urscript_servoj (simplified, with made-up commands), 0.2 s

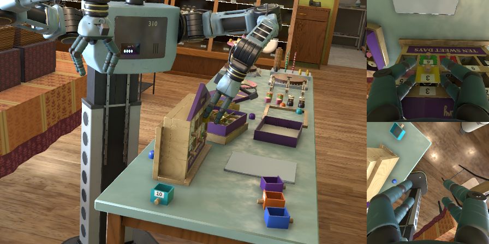R joints 120 63 -96 107 -71 106 -39, 424 -281 315, -1 0 -100, -10 -100 0, 54, tips 19 -35 131, 19 35 131, -19 35 131, -19 -35 131. L joints 109 42 -116 102 -57 73 4, 418 118 155, -26 -24 -94, 70 -71 -2, 42, tips 19 30 131, 19 -28 131, -19 -28 132, -19 28 132. Torso joints 735. Base. Camera 1533 -707 582, -80 51 -32, 51 85 9
right: servoj([2.0916, 1.1054, -1.6706, 1.8680, -1.2321, 1.8533, -0.6723])
right: rq_move(132)
right: set_thumb([0.019, -0.035, 0.131])
right: set_index([0.019, 0.035, 0.131])
right: set_middle([-0.019, 0.035, 0.131])
right: set_ring([-0.019, -0.035, 0.131])
left: servoj([1.9077, 0.7271, -2.0186, 1.7815, -0.9915, 1.2773, 0.0777])
left: rq_move(159)
left: set_thumb([0.019, 0.030, 0.131])
left: set_index([0.019, -0.028, 0.131])
left: set_middle([-0.019, -0.028, 0.132])
left: set_ring([-0.019, 0.028, 0.132])
set_torso([0.735])
set_base([0.000, 0.000, 0.0000])

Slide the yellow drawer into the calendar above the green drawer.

left: servoj([1.9056, 0.7245, -2.0174, 1.7838, -0.9906, 1.2739, 0.0812])
left: rq_move(67)
left: set_thumb([0.019, 0.049, 0.131])
left: set_index([0.019, -0.050, 0.131])
left: set_middle([-0.019, -0.017, 0.129])
left: set_ring([-0.019, 0.017, 0.129])
set_base([0.000, 0.000, 0.0001])
